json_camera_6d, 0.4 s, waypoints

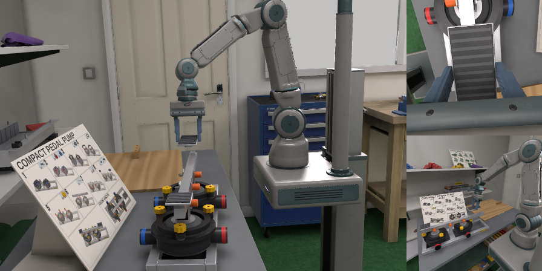R -48 9 1383, 3 100 -3, -100 3 6, 59. Base. Camera 1399, -4 -97 -22
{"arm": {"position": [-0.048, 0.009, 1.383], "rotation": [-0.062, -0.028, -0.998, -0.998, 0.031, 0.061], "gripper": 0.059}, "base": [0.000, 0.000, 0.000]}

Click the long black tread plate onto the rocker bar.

{"arm": {"position": [-0.046, 0.016, 1.388], "rotation": [-0.052, -0.032, -0.998, -0.998, 0.033, 0.051], "gripper": 0.049}, "base": [0.000, 0.000, 0.000]}
